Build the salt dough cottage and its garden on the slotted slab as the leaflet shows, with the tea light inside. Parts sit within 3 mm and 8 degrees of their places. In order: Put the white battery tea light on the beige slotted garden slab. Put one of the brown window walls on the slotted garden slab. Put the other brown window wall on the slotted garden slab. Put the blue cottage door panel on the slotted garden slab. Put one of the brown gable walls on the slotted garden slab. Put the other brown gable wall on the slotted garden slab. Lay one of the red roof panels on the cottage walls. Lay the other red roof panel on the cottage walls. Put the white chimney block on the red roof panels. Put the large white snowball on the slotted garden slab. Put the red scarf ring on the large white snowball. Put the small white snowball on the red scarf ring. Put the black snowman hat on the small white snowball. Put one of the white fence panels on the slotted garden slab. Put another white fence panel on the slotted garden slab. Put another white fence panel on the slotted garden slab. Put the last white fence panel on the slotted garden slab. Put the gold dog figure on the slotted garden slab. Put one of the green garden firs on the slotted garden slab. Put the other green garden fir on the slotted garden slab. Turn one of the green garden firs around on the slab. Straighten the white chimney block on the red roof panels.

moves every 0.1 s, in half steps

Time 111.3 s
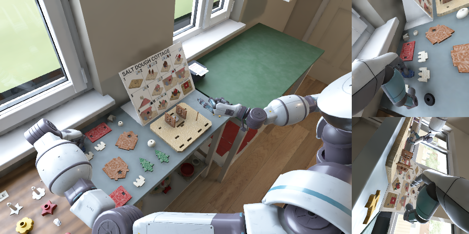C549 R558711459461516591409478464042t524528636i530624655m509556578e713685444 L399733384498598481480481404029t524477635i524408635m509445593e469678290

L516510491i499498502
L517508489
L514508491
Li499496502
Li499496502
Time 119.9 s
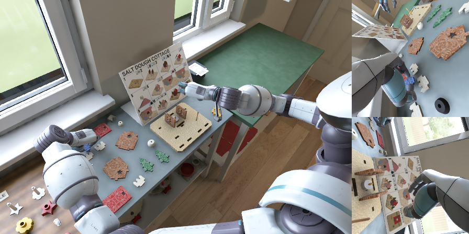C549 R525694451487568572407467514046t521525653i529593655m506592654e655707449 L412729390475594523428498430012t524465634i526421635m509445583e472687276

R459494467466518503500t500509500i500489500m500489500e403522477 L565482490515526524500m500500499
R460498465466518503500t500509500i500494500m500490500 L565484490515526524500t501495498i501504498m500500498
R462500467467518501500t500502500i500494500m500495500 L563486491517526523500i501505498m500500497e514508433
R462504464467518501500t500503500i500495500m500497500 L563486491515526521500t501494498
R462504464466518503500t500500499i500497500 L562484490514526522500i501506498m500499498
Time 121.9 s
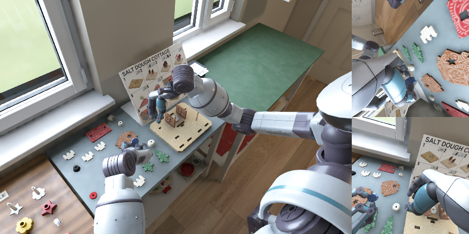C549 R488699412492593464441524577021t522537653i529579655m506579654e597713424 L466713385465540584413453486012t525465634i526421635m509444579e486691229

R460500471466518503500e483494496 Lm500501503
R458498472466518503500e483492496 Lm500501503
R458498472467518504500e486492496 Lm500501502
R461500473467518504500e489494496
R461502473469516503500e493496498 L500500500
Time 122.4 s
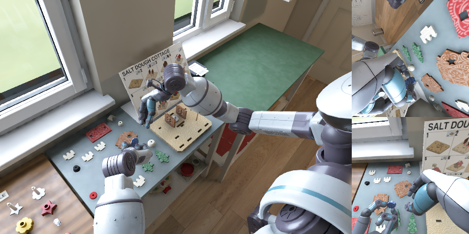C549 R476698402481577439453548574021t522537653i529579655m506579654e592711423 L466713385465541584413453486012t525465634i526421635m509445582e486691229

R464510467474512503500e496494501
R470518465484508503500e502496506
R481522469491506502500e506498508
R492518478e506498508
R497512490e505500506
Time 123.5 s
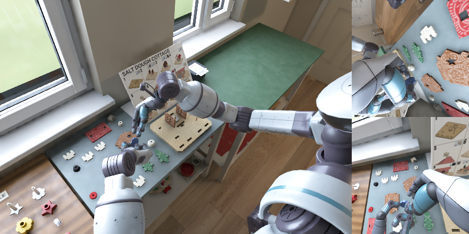C549 R469702394475567430458557570021t522537653i529579655m506579654e592709424 L466713385465541584413453486011t525465634i526421635m508448582e486691229

Lm500502499
Lm500502499
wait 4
R498502494501500502500e502494506
R494504490504502502500e503490513
R491512484504502502500e504484520
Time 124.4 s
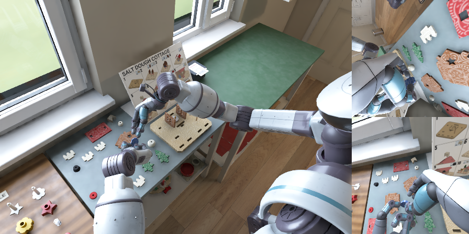C549 R468703393474568431458556571021t522537653i529579655m506579654e593708425 L466713385465541584413453486009t525465634i526421635m508450580e486690229

R490518479e507482523
R491520476501500502500e507480523
R492522478e503490513
R494518484
R495510488
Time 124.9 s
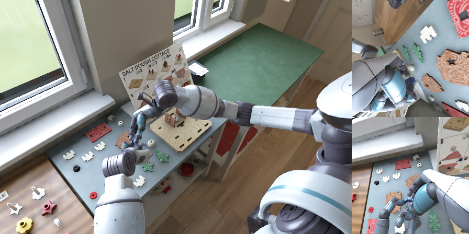C549 R466708387474569432457555572021t522537653i529579655m506579654e594705429 L466713385465541584413453486009t525465634i526421635m508450580e486691229

R498504494
hold
hold
hold
Rt503522496i500483495m500483493
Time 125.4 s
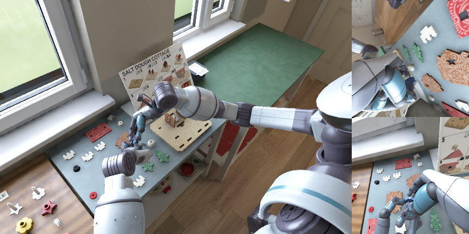C549 R466708387474569432457555572020t522537653i529578654m506579654e593706429 L466713385465541584413453486009t525465634i526421635m508450580e486691229

Rt504527493i501482494m500483492
Rt504527491i500482493m501483491
Rt505532485i500483492m501484490
Rt505533484i499483492m501484490
Rt505533484m502484490
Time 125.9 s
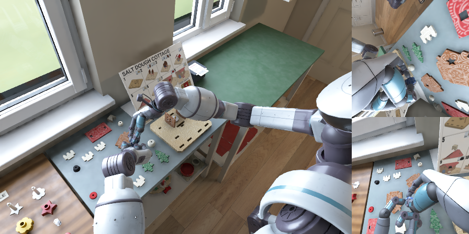C549 R466708387474569432457555572000t525547652i531570652m503566648e593706429 L466713385465541584413453486009t525466634i526421635m508450580e486691230

Rm504486491
Ri498481492m504488492
Rt502532484
hold
hold
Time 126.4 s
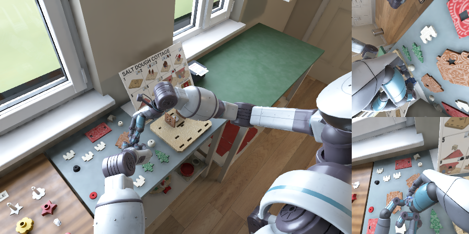C549 R466708387474569432457555572000t526548652i530572653m505565648e593706429 L466713385465541584413453486006t525463633i526423635m508450580e486691229

Rt496510498i499498500m501507506 Lt499504501i499493501m501497511
R500498500t498523492i499489497m501503504 L498500501t499507501i498488501
Rt500534485i499482492m501498501 Lt499509501i498487500
Rt503532485i500480491m501491495 Lt500508502i499494500m500497504
Rt503531485i500478491m501487494 Lt500504500
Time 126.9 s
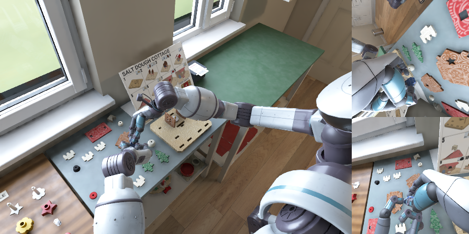C549 R466708387474569432457555572001t524550652i530573653m506571652e593706429 L466713385465541584413453486023t524472634i525410635m509446592e486691230

Lt500501499i500501500
Rt503531485 Lm500500501
L500500497
L504496492
L509490482
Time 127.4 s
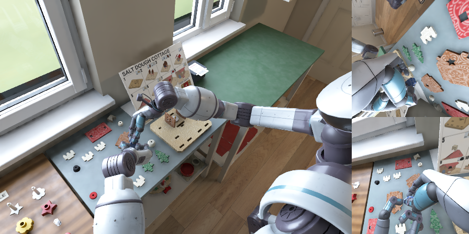C549 R465708387474569432457555572001t524550652i530573654m506570653e593706429 L466712384465541584413453486023t524472633i525411635m509446593e486690229

L513484468
Rt504531485i499479491m501487493 L518480459
L516482463
L513488476500502500500
L505494488
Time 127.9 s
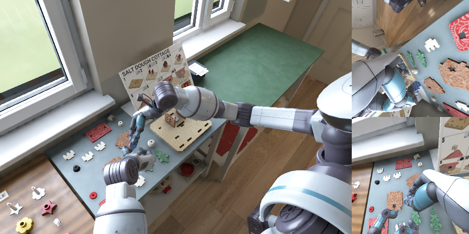C549 R466708387474569432457555572001t525550652i530573654m507570652e593706429 L470708376465540584413453486023t524472633i525411635m509446593e488683220

L502498496
hold
hold
Rt505531486m500487493
hold
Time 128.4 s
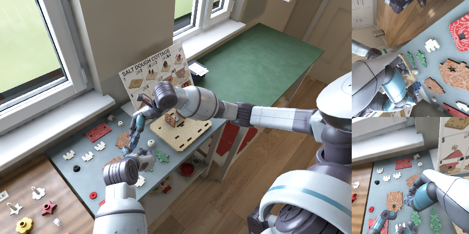C549 R466708387474569432457555572001t525550652i530573654m506569652e593706429 L470708375465541585413453487023t524472633i525411635m509446593e488683219

hold
R515502508504496499500 L498484504496500498500t500504500i499497500
R533502517510490499500 L495462507492500496500t499507506i499493505
R558500532517484499500 L490432513486502493500t498507506
R580500542524480498500 L488412520482502491500i499496504
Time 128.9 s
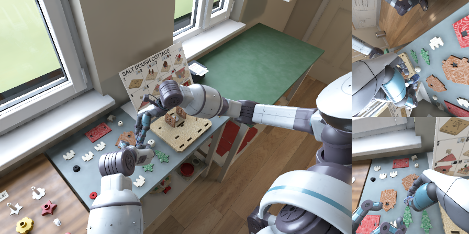C549 R472709390478573436453550573001t525550652i529573654m506569651e598705433 L469701376467546583411455489032t523478638i524405639m509446593e484682224

R594500546529476497500e571480560 L485412526478502490500
R598502545529474497500e576476562 L483430527474502488500
R598502545529474497500e577476558 L482460528471502488500
R598504545527474495500i500480492m501488493e579476554 L480488530470502486500t501500500
R597502547529474494500e581472550 L480514530467502486500
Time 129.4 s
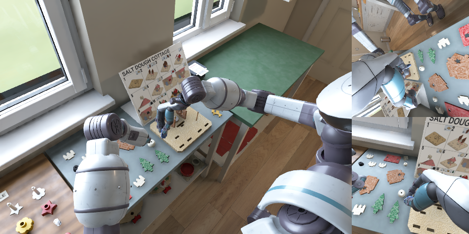C549 R500710404493589456437530571001t525550653i530573654m505568651e617700447 L465688383476568569407464502034t522480639i523404640m509446593e473679246

R592502551529474494500e581468547 L479532531467502486500
R585502554527474495500e580466542 L480548532466504484500
R573504562527474495500e579466538 L481562534466504484500
R552504574526476497500e568464534 L481570534464502486500
R533508582523480496500 L479574534464502486500
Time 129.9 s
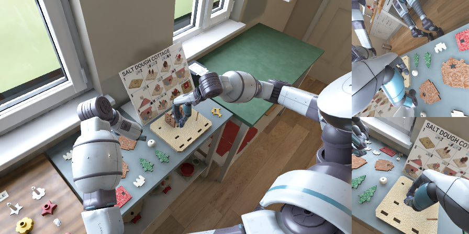C549 R518711419502597477424517563001t526550653i531573654m505568651e638691458 L461701390487587548403478514034t523480639i523404640m509446593e470680270

R518524568516484497500t504531486m501487492 L479572534464502486500
R509536545510490497500 L480568535464504486500e500494597
R504540520504496499500 L481566537464504486500e496474595
R501530504 L480560535464502486500e495456596
R502516499m502489494 L480548535466502487500e498452603
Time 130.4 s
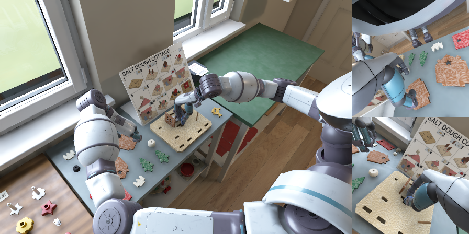C549 R521718429506599486419513557000t527549653i531573654m504567650e645690459 L456719397502598519402498521034t523480639i523404640m509446593e469676295

R499504498 L480536535468504487500e506454610
R500502500 L480534532473504489500e515460608
L479534531478502492500e520464598
L482532523487500498500e515474568
L488528513e510490536
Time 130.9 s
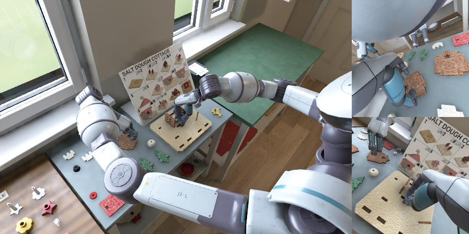C549 R521719430505599486419513558000t527549653i531573654m505567650e645691459 L451728405511599496403512522034t523480639i523404640m509446593e472667321

Le503496513
L498504501
L500500500
L500502500500500500500
Rt503531486m502488493
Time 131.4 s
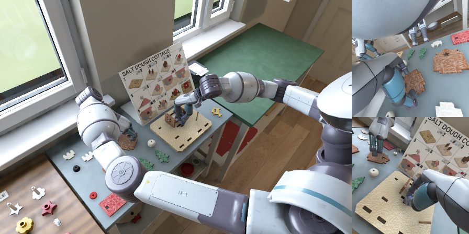C549 R521719429505599486419513558000t527549653i531573654m505567650e645691459 L451730405511599497403511522034t523480639i523404640m509446593e473666322

hold
hold
R500500500497492500500
R500500503493486501500
R500500506490484501500
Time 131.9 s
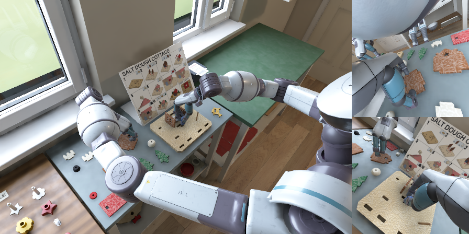C549 R520719429506598484417514553000t527549653i531573654m506567650e646690459 L451730405511599497403511522034t523480639i523404640m509446593e473666322

R501500507490486501500 L501500502
Rm501487492
R501500502498496501500
hold
hold
